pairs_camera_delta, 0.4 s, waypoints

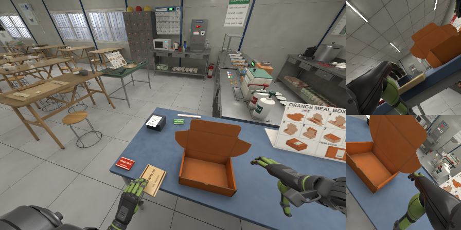R 346 262 428, -1 80 60, -6 -60 80, 96, tips 15 -36 106, 21 130 107, 4 130 108, -13 131 104, -31 125 83. L -134 347 544, 35 -16 92, -16 96 22, 96, tips 15 30 112, 21 -81 126, 4 -81 125, -12 -80 122, -27 -74 109. Base. Camera 626, 0 -79 -61

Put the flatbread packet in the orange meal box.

R: position x=+0 y=+0 z=+1 rotation rx=+0.0 ry=-0.3 rz=-0.2 thumb thumb_x=+0 thumb_y=+0 thumb_z=+1 index index_x=+0 index_y=-1 index_z=+0 middle middle_x=+0 middle_y=+0 middle_z=+0 ring ring_x=+0 ring_y=+0 ring_z=+0 little little_x=+0 little_y=+0 little_z=+0 | L: position x=+6 y=+1 z=+16 rotation rx=+1.4 ry=+0.6 rz=-0.7 grip=-19 thumb thumb_x=+0 thumb_y=-9 thumb_z=+5 index index_x=+0 index_y=+12 index_z=+0 middle middle_x=+0 middle_y=+9 middle_z=+0 ring ring_x=+0 ring_y=+10 ring_z=+0 little little_x=+0 little_y=+2 little_z=+0 | base forward=-1 left=-1 turn_left=+0.0
